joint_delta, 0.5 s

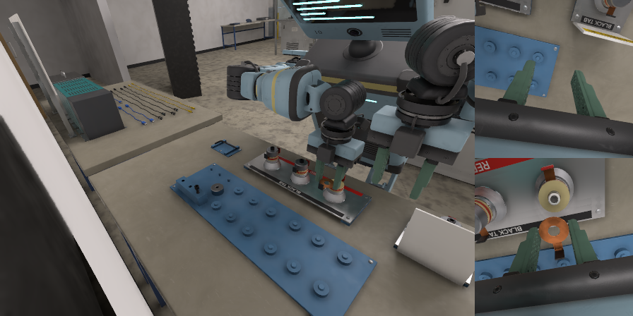R joints 129 -1 -88 91 -81 92 -87, 416 92 964, 0 -1 -100, 1 100 -1, 37. L joints 140 46 -86 101 109 -105 57, 483 239 1075, -1 0 -100, 1 100 0, 48. Torso joints 372. Base. Camera 882 293 1347, -55 -64 -54, -72 69 -7

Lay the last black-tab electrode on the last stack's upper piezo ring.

R501487503506502498519495 L500500500501499500501500 B500500500
